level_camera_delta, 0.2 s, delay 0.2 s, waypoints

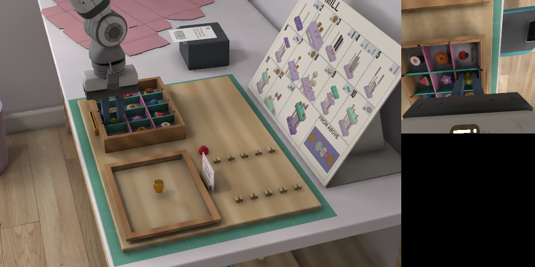R -197 761 1187, -1 100 -1, -95 -1 -30, 17. Base. Camera 795, -1 56 83, 100 1 0

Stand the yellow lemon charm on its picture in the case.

R500501500500499500506 B500500500
